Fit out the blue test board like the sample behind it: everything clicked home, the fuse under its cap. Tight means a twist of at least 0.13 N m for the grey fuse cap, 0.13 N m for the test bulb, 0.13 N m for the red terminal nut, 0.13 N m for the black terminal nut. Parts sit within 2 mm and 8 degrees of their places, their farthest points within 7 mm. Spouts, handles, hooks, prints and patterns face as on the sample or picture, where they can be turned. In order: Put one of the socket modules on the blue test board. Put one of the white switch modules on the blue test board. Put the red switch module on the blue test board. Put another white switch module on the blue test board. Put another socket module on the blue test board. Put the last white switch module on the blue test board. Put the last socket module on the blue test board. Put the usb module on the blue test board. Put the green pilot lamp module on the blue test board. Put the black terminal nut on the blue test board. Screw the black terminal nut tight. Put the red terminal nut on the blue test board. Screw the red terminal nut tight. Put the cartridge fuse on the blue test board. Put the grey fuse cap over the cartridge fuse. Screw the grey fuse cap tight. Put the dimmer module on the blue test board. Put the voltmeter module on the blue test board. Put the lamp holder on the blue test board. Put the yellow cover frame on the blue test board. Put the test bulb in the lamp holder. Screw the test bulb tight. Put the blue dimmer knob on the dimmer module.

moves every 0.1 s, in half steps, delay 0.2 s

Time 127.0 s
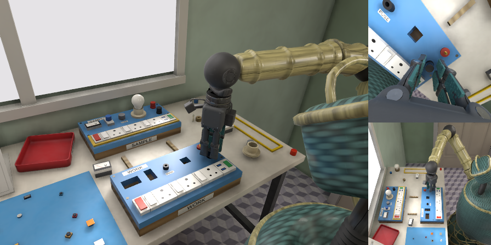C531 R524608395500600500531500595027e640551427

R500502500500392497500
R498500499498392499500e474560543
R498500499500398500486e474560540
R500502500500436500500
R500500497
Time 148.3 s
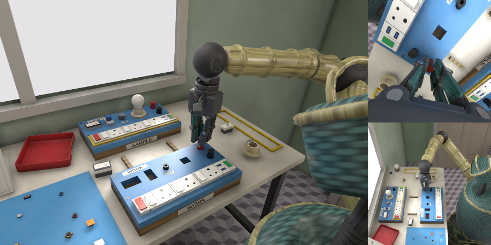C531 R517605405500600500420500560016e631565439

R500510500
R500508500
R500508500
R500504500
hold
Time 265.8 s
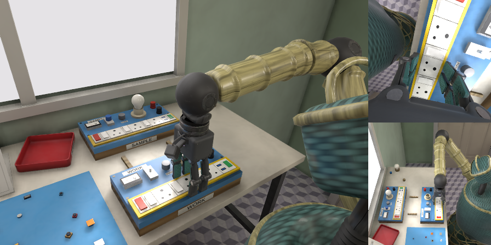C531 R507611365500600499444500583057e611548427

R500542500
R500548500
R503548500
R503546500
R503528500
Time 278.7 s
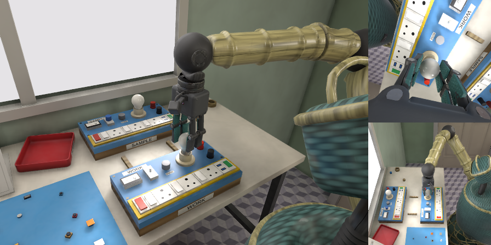C531 R505597389500600500440500580042e622541420

R500504500501612498500e506440419
R501504498501614498500
R500504500500612500500e500444410
R500504500501612498500
R500504500501612498500e489448401
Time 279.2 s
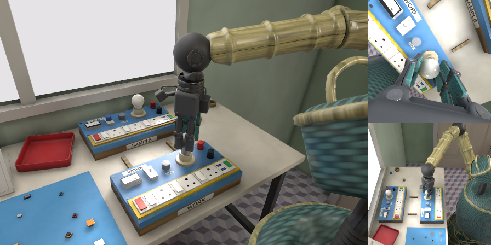C531 R505597389500600500538500592042e625525399

R501504498501612498500
R500504500501612498500e480456393
R500504500501610498500
R500504500501608498500e474470401
R501504498503606500500e483484441
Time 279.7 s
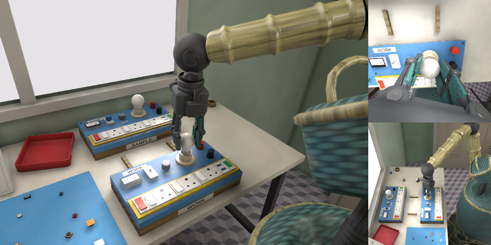C531 R505597389500600499599500514042e622512373

R502504501501602498500e493496478
R502504501501602498500e496500495
R501504498501602498500e497500498
R503504500501578498500e497498500
R503504500500538497500
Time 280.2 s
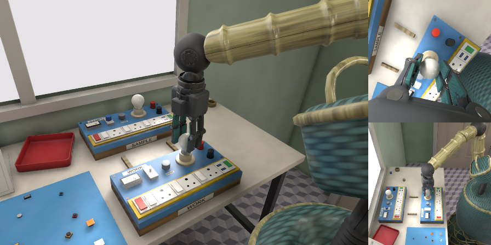C531 R505597389499600500567500426042e619508360

hold
hold
R503504500501500498510
hold
R500502500498500499500
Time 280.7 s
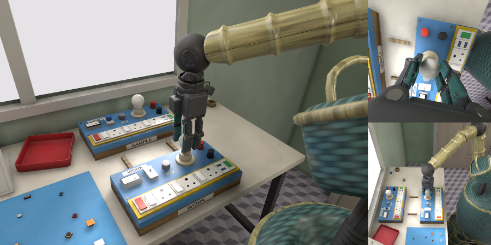C531 R505597389499600500546500411042e618508359

hold
R500498500500492500500
R500498497500454500500e515514552
R498498499500412500500
R499500504500392500500e524538612
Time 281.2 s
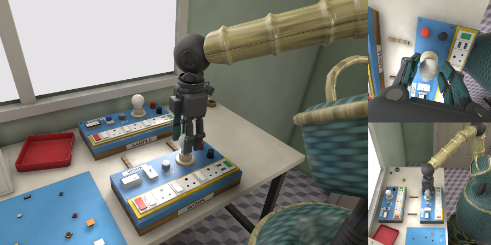C531 R505597389500600500551500414052e618508360

R500498500500388500500
R500500500498388499500e514550608
R500500500498388499500e507554605
R500502500500388500500e503556600
R498500499500390500500
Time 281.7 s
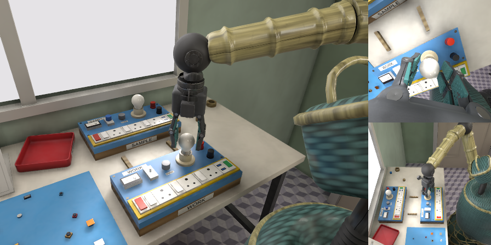C531 R505597389500600500600500498052e624518387

R498500499498390499500e493558586
R500500500498388499500
R502502501500388500500e488564580
R500500497500390500500
R498502499498390499500e479564568
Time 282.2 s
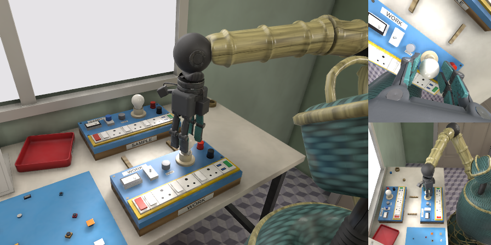C531 R505597389500600500552500586052e624533411

R500500500500390497500e477566564
R499502502500388500500
R498502499500388500500e474564555
R501500498500388500500e469566551
R500500500500390497500e467568547
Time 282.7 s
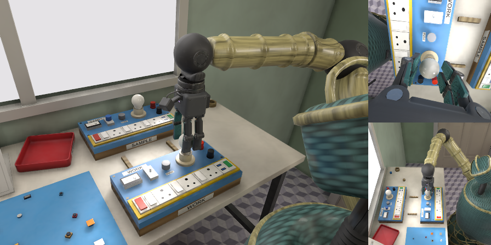C531 R505597389499600500452500588052e619550429

R500500500500390497500
R498502499500396500488e466560537
R498502499500436500500
R500502500500476500500
R501500498
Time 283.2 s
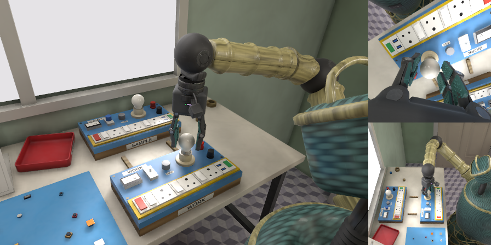C531 R505597389499600500400499509046e611568441

R501500498500508500500
R501500498500548500500e514472483
R501500498500590500500e526450470
R501500498500610500500
R501500498500614500500e533432453
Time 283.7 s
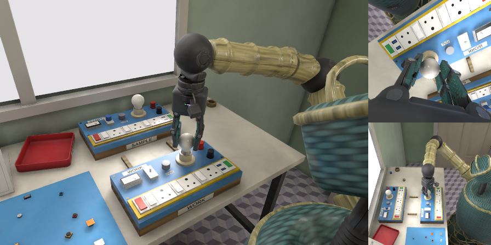C531 R505597389499600500404499527042e611567441

R498500499500614500500e527436451
R498500499500614500500e525434447
R498500499501612498500
R498500499501612498500e522434437
R498500499500612500500
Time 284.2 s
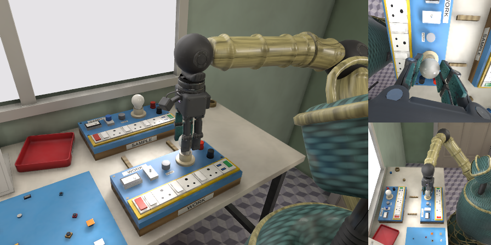C531 R505597389500600500476500597042e619550429

R500500500500612500500e516438433
R498500499503612500500e512438430
R500500500501612498500
R500500500500612500500e506440416
R500500500503612500500e503444412
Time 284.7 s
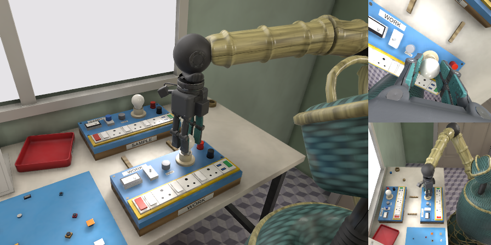C531 R505597389500600500572500569042e624533411

R500502500503610500500
R500502500501610498500e492446401
R500502500501612498500e487450398
R500502500501612498500e480454393
R500502500501610498500e475458387
